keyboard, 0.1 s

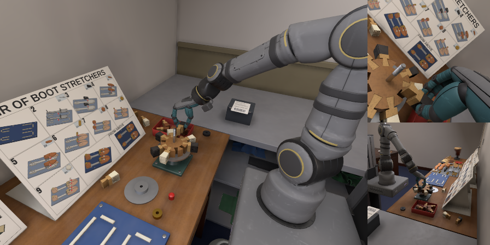R 14 365 575, 0 100 2, -92 -1 38, 13, tips 12 25 104, 21 50 105, 6 51 105. Base. Camera 486, 3 53 85, 100 -6 0

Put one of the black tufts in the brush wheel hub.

> a1 f1 x13
